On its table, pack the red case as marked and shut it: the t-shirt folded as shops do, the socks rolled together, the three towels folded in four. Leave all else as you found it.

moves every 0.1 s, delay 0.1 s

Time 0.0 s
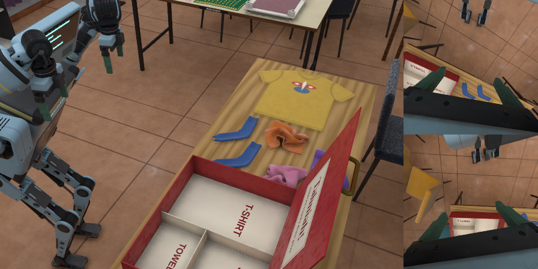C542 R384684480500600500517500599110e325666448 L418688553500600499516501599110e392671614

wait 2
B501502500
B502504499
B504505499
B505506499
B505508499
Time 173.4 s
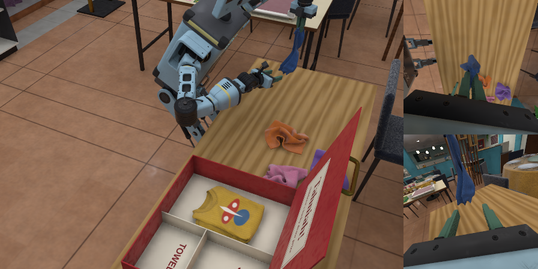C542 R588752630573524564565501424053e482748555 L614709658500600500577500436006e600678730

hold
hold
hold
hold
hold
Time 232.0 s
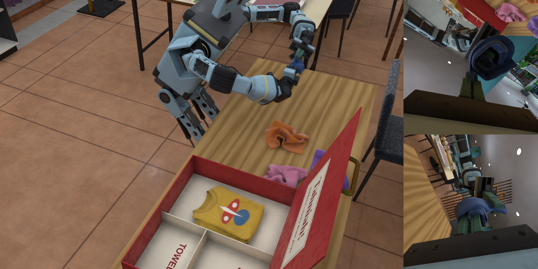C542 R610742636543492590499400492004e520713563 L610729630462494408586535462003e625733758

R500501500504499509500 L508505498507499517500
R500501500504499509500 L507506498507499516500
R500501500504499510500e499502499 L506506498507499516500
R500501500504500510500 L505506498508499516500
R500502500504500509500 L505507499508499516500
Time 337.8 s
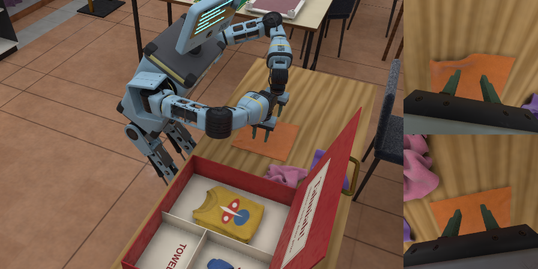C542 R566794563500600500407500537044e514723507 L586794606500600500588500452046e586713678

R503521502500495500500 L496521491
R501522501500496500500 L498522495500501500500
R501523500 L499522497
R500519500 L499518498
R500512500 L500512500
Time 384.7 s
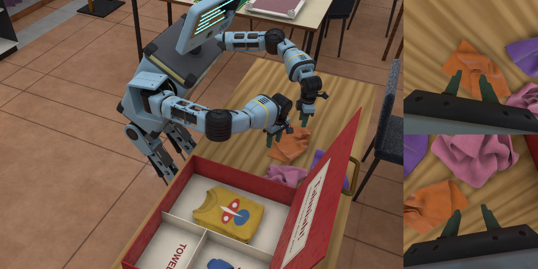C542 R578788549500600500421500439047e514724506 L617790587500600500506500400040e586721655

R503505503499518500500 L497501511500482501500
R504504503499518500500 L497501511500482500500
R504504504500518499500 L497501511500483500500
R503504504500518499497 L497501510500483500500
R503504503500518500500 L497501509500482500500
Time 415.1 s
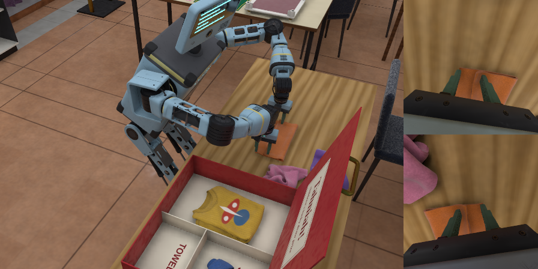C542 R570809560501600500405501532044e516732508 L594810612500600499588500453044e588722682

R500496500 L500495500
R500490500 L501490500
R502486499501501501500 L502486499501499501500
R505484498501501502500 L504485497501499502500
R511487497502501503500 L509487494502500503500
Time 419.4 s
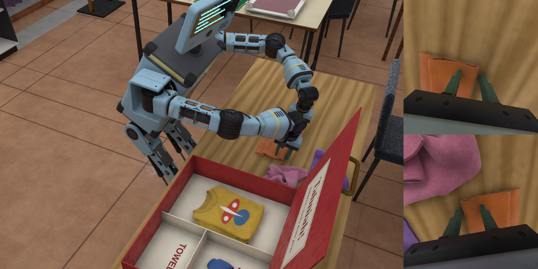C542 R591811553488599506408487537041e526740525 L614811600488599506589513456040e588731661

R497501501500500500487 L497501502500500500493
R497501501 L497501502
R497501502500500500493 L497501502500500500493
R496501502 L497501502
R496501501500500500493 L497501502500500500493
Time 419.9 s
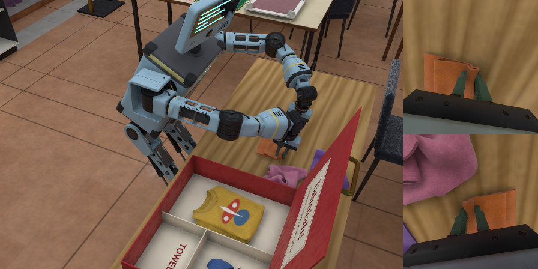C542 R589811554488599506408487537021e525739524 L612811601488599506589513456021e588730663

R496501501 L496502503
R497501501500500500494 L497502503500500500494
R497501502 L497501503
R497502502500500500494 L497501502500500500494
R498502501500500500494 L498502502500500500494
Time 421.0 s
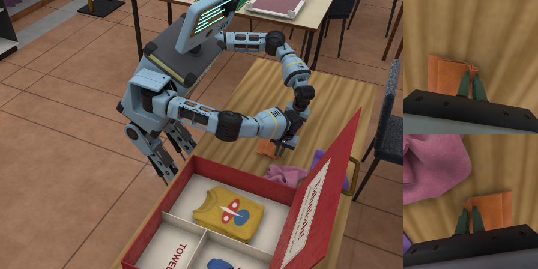C542 R587811555489599506408487537009e524739521 L610811602488599505589513456009e588730665

L499502501
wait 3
R500497500 L500497501
R500490500499499499500 L499491501500501499500
R499482501499498498500 L499483501500502498500
R499476501499498498500 L499476502499502498500
R499474501500497498500 L498474502499502498500
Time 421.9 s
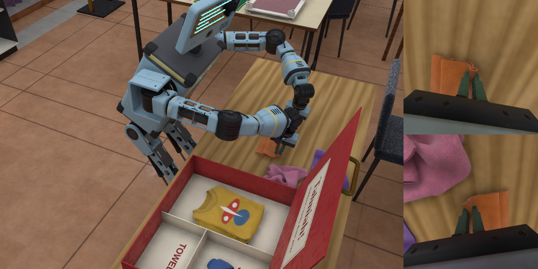C542 R587807555490599505407489535009e523736520 L610807602490599506588511454009e588727666

R498474501500497499500 L497475502499502498500
R496476502499499499500 L495476502
R493477504499500498500 L493476504499501499500
R489477506499500498500 L489477506499500498500
R486477507499500498500 L486477507499500498500
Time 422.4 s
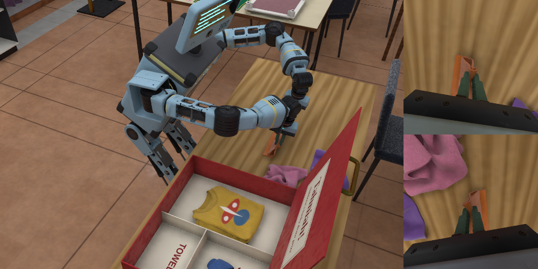C542 R585793556494600503406493533009e521727516 L607793603493600504587508452009e588719672

R484479508499500499500 L484479508499500498500
R483482508499500499500 L484482509
R482484509499500499500 L483484509499500499500
R482485509499500498500 L482485509499500498500
R480488510 L481487510
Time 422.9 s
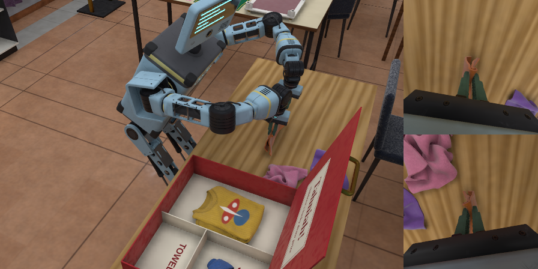C542 R576782561497600501406497533009e517720511 L598782607497600501588503452009e586712681

R480489510499500499500 L480489511500501499500
R484492508 L483493509500501499500
R488495506499499499500 L488495506500500499500
R494499503 L494498503
R498500501500500500500
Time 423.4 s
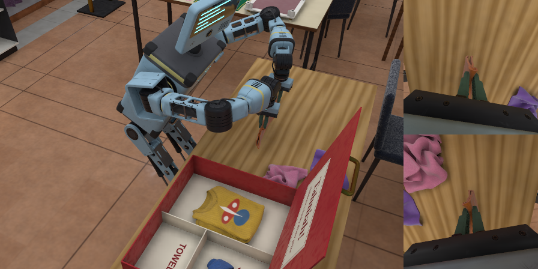C542 R566777565500600500405500532008e514715508 L589777612500600501588500452009e584709687

R500500500
hold
hold
hold
hold
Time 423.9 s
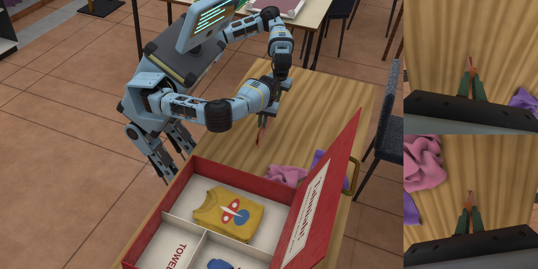C542 R566776565500600500405500532008e513715508 L588776612500600501588501452009e584708687

hold
hold
hold
hold
hold
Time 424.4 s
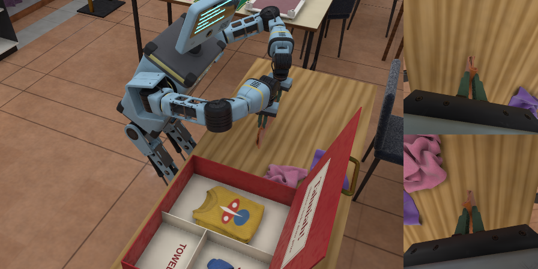C542 R566776565500600500405500532008e513715508 L589777612500600501588500452009e584709687

hold
hold
hold
R503503499 L503503499499500500500e499498499
R507507497 L507507497499500499500
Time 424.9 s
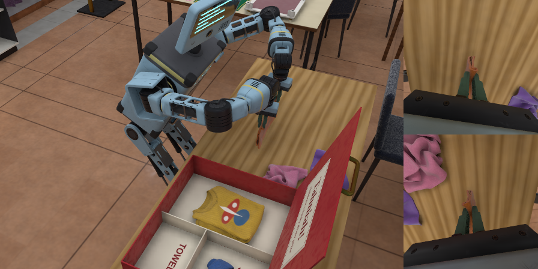C542 R566776565500600500405500532008e513715508 L589777612500600501588500452009e584709687

R512512494500500499500 L512511495499499498500
R516515493499500498500 L516514493498498498500
R517517492499500498500 L517517492
R517516492499500498500 L517517492499500498500
R517516492499500498500 L517516492499500497500
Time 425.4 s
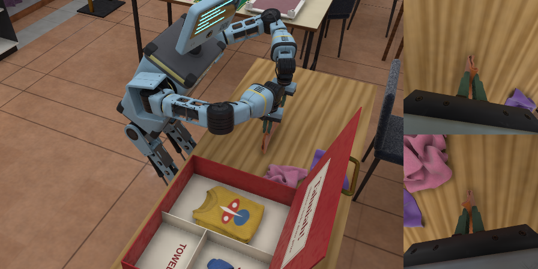C542 R573783563502600499405502532008e516720510 L595783609502600499589498454009e585711684

R517516492499500498500 L517516492
R518516492499500498500 L517516492499500498500
R518516493499500497500 L518516492499500498500
R518515492 L518515492499500498500
R518514492499499498500 L518514492498500498500
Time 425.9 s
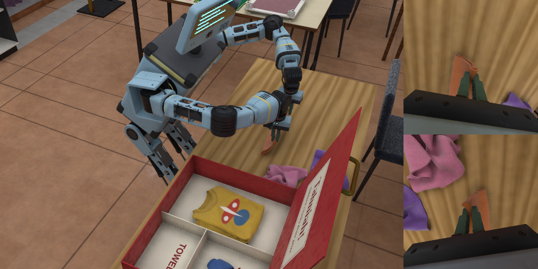C542 R583792559505600497406506532008e519725513 L605792605505600497588494454009e587717679

R519514492499499498500 L519514492498501498500
R519514492499500498500 L519514492499500498500
R519513491499500498500 L519513491499500498500
R519512490 L519512490
R520511490 L519512490500500499500
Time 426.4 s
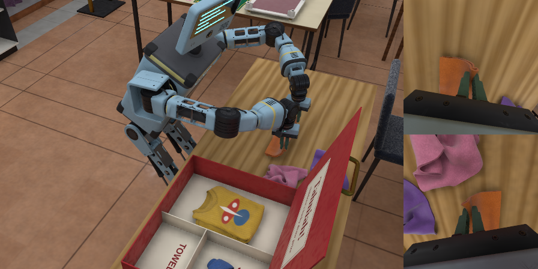C542 R593800554508600496406509532008e522731518 L616800601509600495588490453008e588723673

R520511490 L520511489
R520510490 L520510489
R520509490500500499500 L519509490
R516507492 L515507492
R511504495500500499510 L511505495500500500510
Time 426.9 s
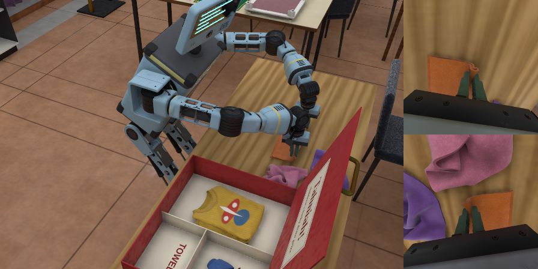C542 R605806549509600496406509532008e527737527 L627806595509599495588490453008e588729663

R507501497500500499508 L507502497500500499508
R504500498500500500510 L503500498500500499509
R503500498 L503499499
R503499499499500500518 L504499498499500500519
R504498499 L504499498
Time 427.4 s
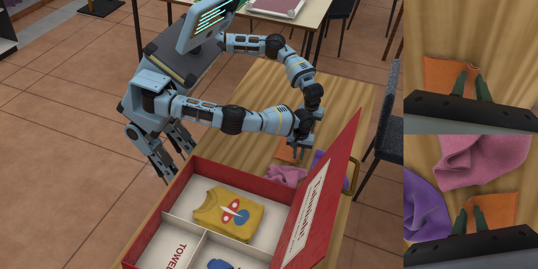C542 R608807547509600496406510532018e529739532 L631807594510599496588489453026e588731660

R505497498500500499521 L504498498500500500504
R503496498 L503496498
R502494499 L502494499
R500489500 L500489500
R497484502 L497484502e501487502
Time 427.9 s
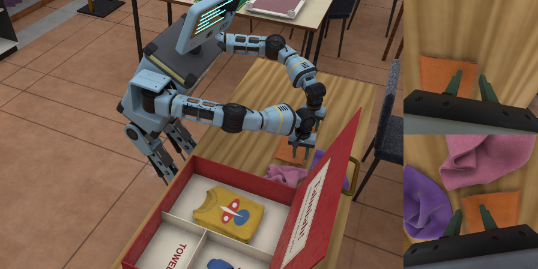C542 R610805546510599496406510532040e529739534 L632805593510599495588489453040e588731658

R494480503 L494480503
R492480503 L493479503
R495487502 L495487503
R498496501
R500501501500500501500 L500500500
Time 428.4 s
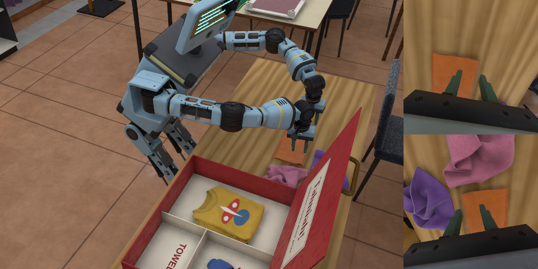C542 R607796547510599496406511532040e528733529 L630796594510599495588489454040e588724662

hold
hold
R499498501500497500500 L500498501500501500500
R499497504499493500500 L501497503501503501500
R499495506498488500500 L501495506501505502500
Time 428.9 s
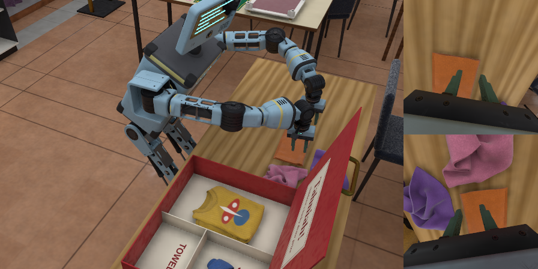C542 R607796548509599496405510530040e528733529 L630796594510599495588489453040e588724662

R499495508497485500503 L501493508501506502500
R498494509497484499500 L501491510502507502500
R498495510498483499500 L500491512502507502500
R499495510498483500500e501492502 L499491513502507502500
R500496510497483500500 L498491514502507502503
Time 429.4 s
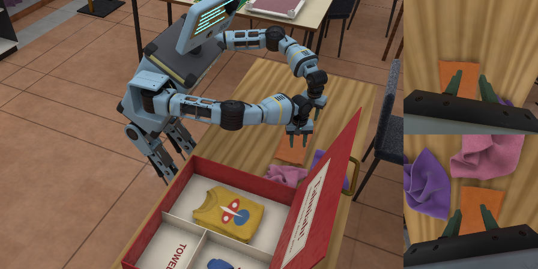C542 R606793552512599494401512502043e527731528 L630792599505600497582494443040e588723665

R500496511497483500500 L498491516501507502500
R500497511498483500503 L498491516501507502500
R501498511498483500500 L498491517502507502500
R501499510497483500500 L498490516502508502500
R502499511497483500500 L498490518501509501500
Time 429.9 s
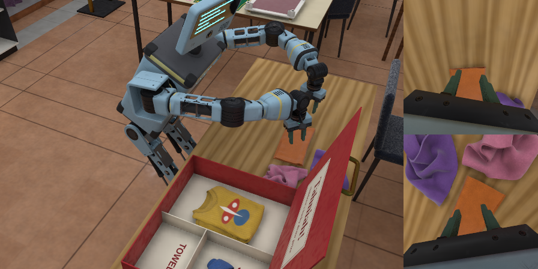C542 R606791558515599493406512469046e528728530 L629787607501600499573498432043e588720672

R502500511497483500500 L497490519500509501500
R502501512497483500500 L496490522500510500500
R503501512496484500503 L495490523500511500500
R503501512496484500500 L494490525501511500500
R503502512496483500500 L493489527501510500500
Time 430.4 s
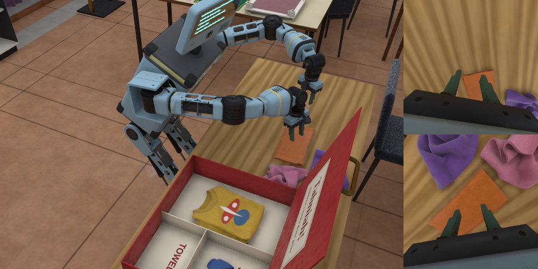C542 R607791564518598491421509440049e529728533 L626781619500600500559500419043e586717684

R503502513496483501500 L492489529500510500500
R504502513497484501500 L492489530500511500500
R505503514497484500500 L491489532500511501500
R505504513496484500500 L491490531500510501500e489496529
R504503510497487500500 L493491525500508500500
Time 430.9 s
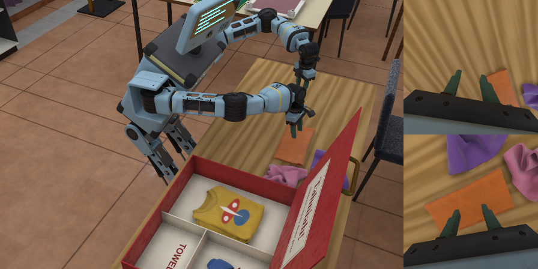C542 R609792572520597490444503417049e531729539 L621775635500600500541500409043e582716701

R503502507498491500500 L495494518501505500500
L497497509
R500501501500499500500 L499499502500501500500
hold
hold
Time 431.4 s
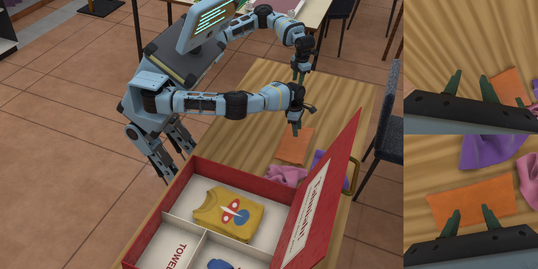C542 R610793575522597489456500410049e532730542 L619772643500600500533500406043e578715708

R499505500
R499510500
R498517500
R498521500
R498523499
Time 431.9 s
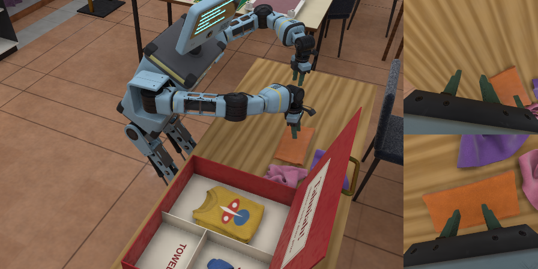C542 R610798575522597490456500410049e532732542 L619772643500600500533500406043e578715708

R499523499
R500518500
R500512501
R499506500
hold
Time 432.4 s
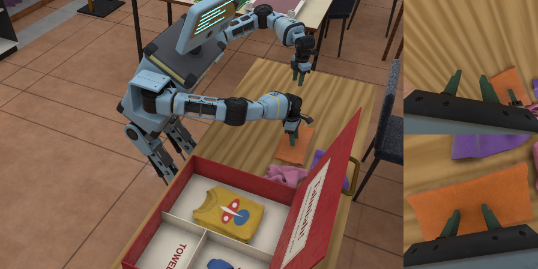C542 R609808575522597490456500410049e532738542 L619772643500600500533500406043e578715708

hold
hold
hold
R501501500
R501502500
R501503500
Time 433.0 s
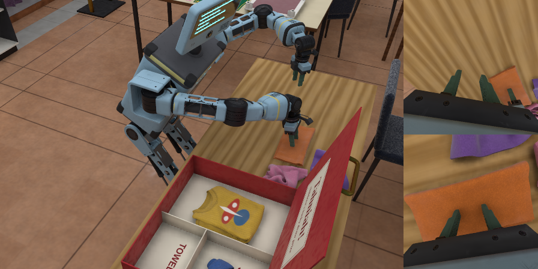C542 R609809575522597490456500410049e532738542 L619772643500600500533500406043e578715708

R501503499
R500503499
hold
R501502499
hold
hold
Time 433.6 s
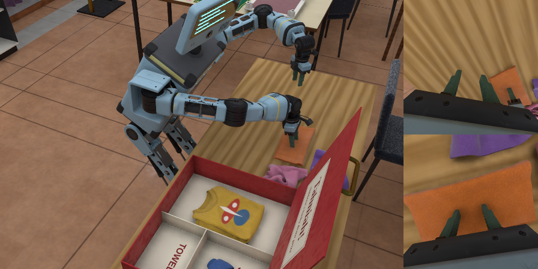C542 R609810575522597490456500410049e532739543 L619772643500600500533500406043e578715708

R500502500500500500494
hold
R500503499
hold
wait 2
R500503499500500500493
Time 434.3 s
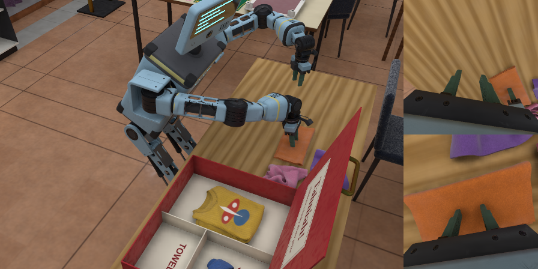C542 R609810575522597490456501410043e532739543 L619772643500600500533500406043e578715708

hold
R500503499499500500493
hold
R500503499500500501493
hold
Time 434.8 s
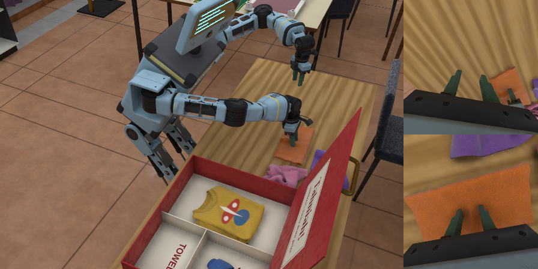C542 R609810575522597490457500410030e532739543 L619772643500600500533500406043e578715708

R500503500500500500497
hold
R500503499499500500495
hold
R500503499500500500492
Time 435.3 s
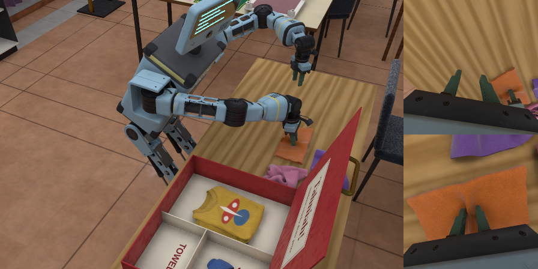C542 R610810575522597490457500410023e532739543 L619772643500600500533500406043e578715708

hold
R500503500500500501492
hold
R499503500500500500494
R499503500500500500494
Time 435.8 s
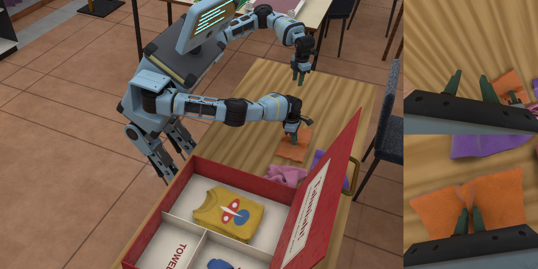C542 R610810575522597490457500410009e532739543 L619772643500600500533500406043e578715708

R500504500500500500495
R500504500500500501495
hold
hold
R499503501500500500500
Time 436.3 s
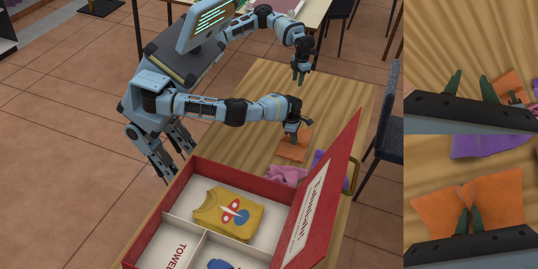C542 R610810575522597490457500410009e532739543 L619772643500600500533500406043e578715708

hold
R500504500
hold
hold
R500498500
R499491500
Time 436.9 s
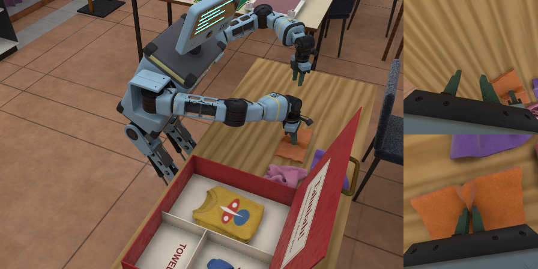C542 R610810575522597490457500410009e532739543 L619772643500600500533500406043e578715708

R499482500
R499474501
R499471501
R499471501
R499471501
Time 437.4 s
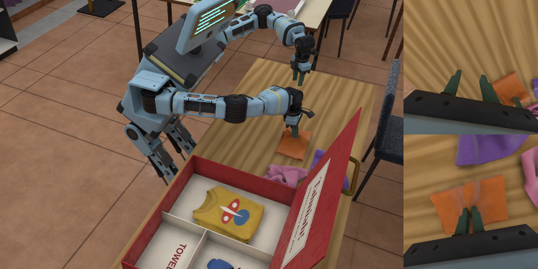C542 R609798575522597490457500410008e531733541 L619772643500600500533500406043e578715708

R499471500
R498472500
R498471500
R498471500
R497473500
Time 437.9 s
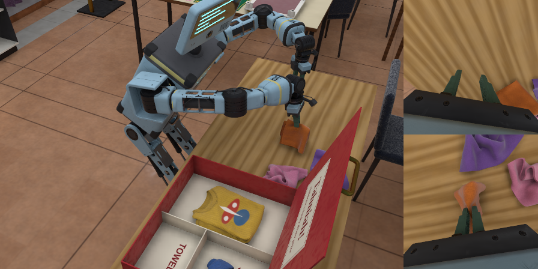C542 R608781575522597490457500410008e530724539 L619772643500600500533500406043e578715708

R498479500
R498486500
R499492500
hold
hold
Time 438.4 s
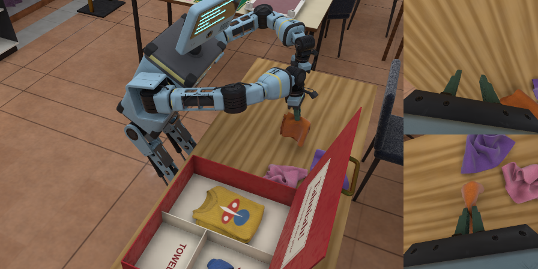C542 R607773575522597490457500410008e530719539 L619772643500600500533500406043e578715708

hold
hold
hold
hold
hold
